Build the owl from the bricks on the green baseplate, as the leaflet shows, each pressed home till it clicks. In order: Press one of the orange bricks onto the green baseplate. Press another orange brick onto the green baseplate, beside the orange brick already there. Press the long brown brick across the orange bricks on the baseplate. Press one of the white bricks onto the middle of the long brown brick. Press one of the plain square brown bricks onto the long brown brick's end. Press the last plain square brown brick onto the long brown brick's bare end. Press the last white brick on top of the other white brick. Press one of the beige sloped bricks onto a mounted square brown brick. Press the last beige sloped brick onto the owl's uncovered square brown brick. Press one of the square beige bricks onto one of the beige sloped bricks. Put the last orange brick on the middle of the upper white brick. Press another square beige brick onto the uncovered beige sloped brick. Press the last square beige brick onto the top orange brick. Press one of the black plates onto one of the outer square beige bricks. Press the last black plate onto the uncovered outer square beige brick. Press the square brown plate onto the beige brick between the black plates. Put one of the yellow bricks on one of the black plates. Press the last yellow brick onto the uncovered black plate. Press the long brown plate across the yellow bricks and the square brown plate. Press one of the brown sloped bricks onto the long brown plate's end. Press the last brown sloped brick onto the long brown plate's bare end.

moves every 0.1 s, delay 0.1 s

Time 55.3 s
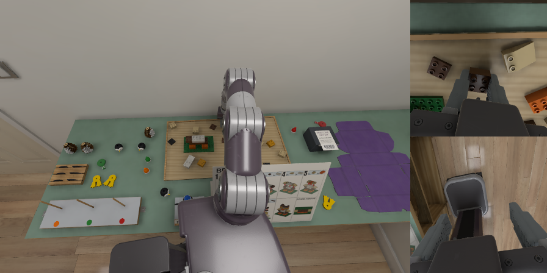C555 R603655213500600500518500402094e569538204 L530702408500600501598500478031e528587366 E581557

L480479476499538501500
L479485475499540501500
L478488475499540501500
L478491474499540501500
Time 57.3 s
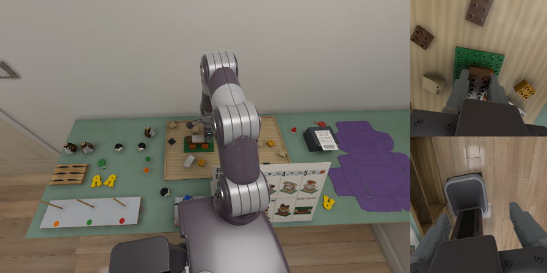C555 R603655213500600500518500402094e569538204 L508696383500600500505500400031e513573358 E581557

L499500502
L499500503
L500502501
L501505499
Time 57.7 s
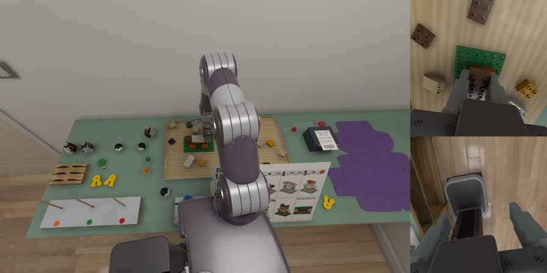C555 R603655214500600500518500402094e569538204 L508697384500600500505500400031e512575359 E581557

L501505498
L501505498
hold
hold
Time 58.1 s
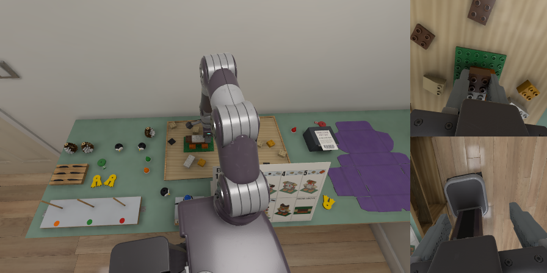C555 R603655214500600500518500402094e569539205 L508698384500600500505500400031e512575360 E581557

hold
L501503499
L501501499500500500513
L501500499
L500499500
hold
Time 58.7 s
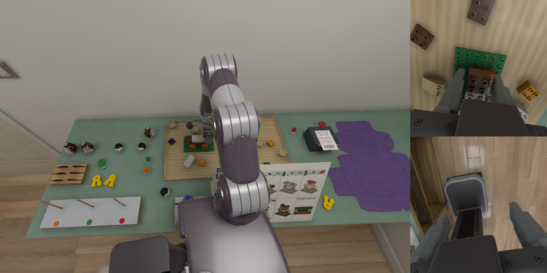C555 R603655214500600500518500402094e569538204 L508698384500600500505500400044e513575359 E581557

L500497499
L500492499
L499485498500498500500
L494478491500491500500
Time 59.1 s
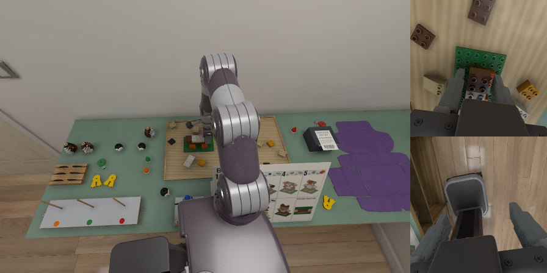C555 R603655213500600500518500402094e569538204 L508696384500600500505500400044e513572358 E581557

L487476482500482500504
L476483470500472500500
L468493461500464499500
L465505458500459499500
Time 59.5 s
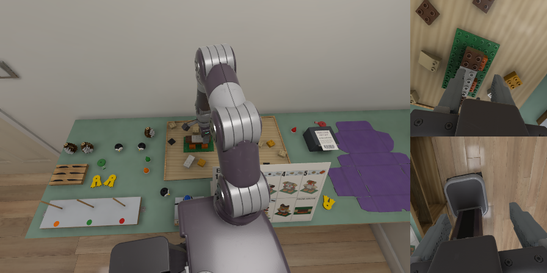C555 R603655213500600500518500402094e569538204 L502688377500600501530501405044e508565353 E581557

L466514459499458500500
L472524465499463500500
L478529472500469500500
L486527482500478501500
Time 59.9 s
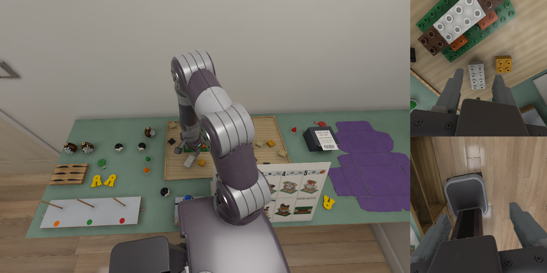C555 R603655214500600500518500402094e569538204 L488695359501600500581500441048e493571347 E581557

L494519491500488501500
L499510496500495500500
L501503498
hold
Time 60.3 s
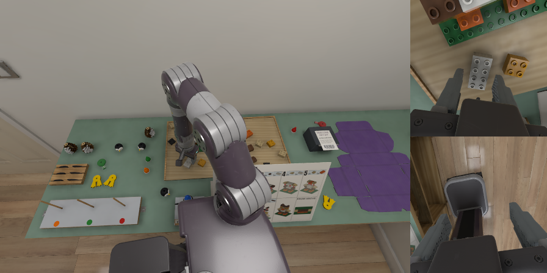C555 R603655214500600500518500402094e569538204 L485702356500600500589500455048e490575347 E581557

hold
L501507499
L501514500
L501514499
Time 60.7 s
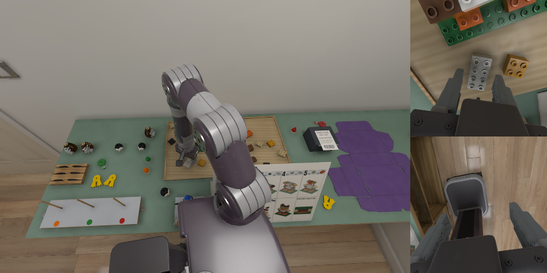C555 R603655214500600500518500402094e569538204 L485703356500600500589500455048e490577348 E581557

L501510499500500500496
L501506499
hold
L500500499
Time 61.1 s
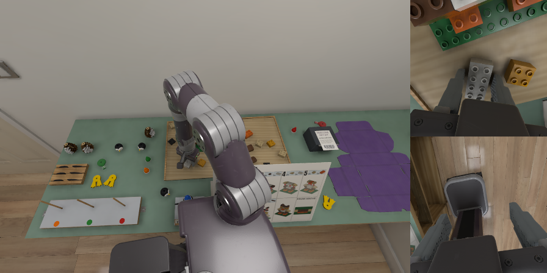C555 R603655214500600500518500402094e569538204 L486709356500600500589500455044e490582348 E581557

L500499500501500500477
hold
hold
L501499499500500500500
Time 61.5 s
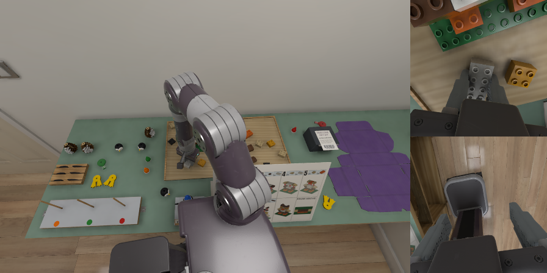C555 R603655214500600500518500402094e569538204 L485709357500600500589500455031e490582348 E581557

hold
hold
L500493498500501500500
L501485499500503500500
L502473502500511500500
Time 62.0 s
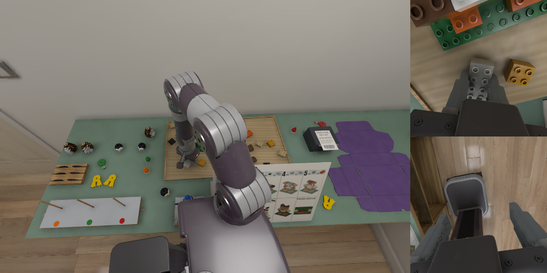C555 R603655214500600500518500402094e569538204 L485707356500600500589500454031e491581347 E581557

L503462506500521500500e512468489
L506457514500531500500e517466489
L511459522499537500500e522470494
L515469534499540500500
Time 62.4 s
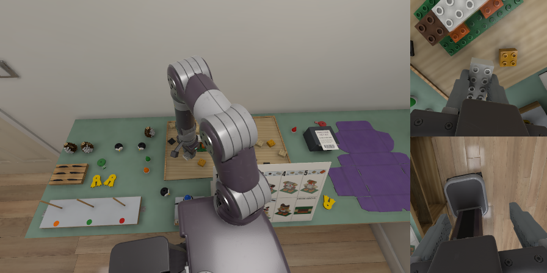C555 R603655214500600500518500402094e569538204 L488689363500600500562500422031e498565344 E581557

L518482542500540500500
L518496544501535500500
L516507538501529500500
L511511525501519500500
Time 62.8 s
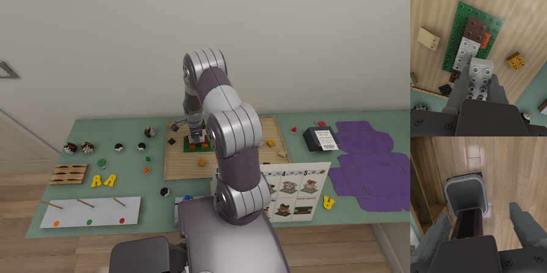C555 R603655214500600500518500402094e569538204 L494686378500600500520500402031e504565348 E581557

L506510512501510500500
L503506504501505500500
hold
hold
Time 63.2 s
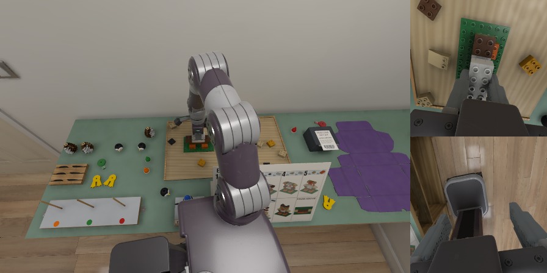C555 R603655213500600500518500402094e569538204 L496690383500600500506501400031e506570352 E581557

hold
L498504499
L497508499
L500506499
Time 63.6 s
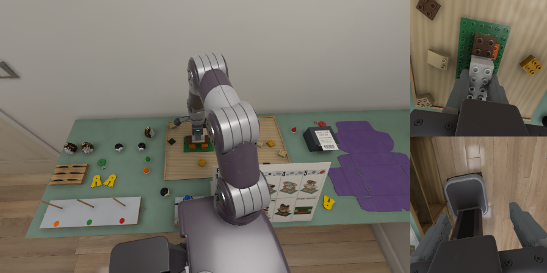C555 R603655213500600500518500402094e569538204 L495692383500600500506500400031e505572353 E581557

L503501499
L502501500
L499500502
L499500499
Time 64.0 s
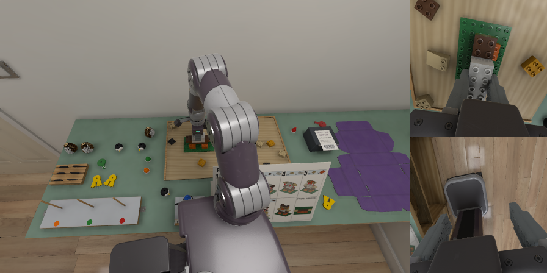C555 R603655214500600500518500402094e569538204 L495692384500600500506500400031e505572353 E581557

L501500496
L501503497
L501507498
L501510499
